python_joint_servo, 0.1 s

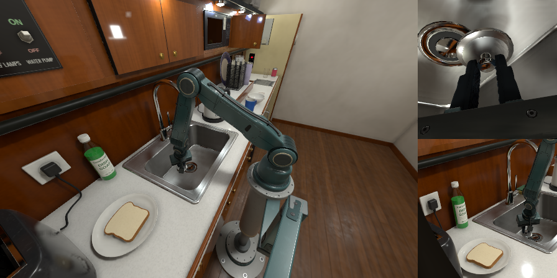R joints -9 54 115 16 -4 48, 463 -5 68, 29 -24 -93, 64 77 0, 20. Camera 59 423 695, 36 -71 -61, -89 -45 0
arm.servo_j([-0.159, 0.936, 2.008, 0.286, -0.061, 0.835])
arm.gripper.move(0.020)

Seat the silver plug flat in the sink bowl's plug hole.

arm.servo_j([-0.141, 0.935, 2.024, 0.281, -0.080, 0.822])
arm.gripper.move(0.000)
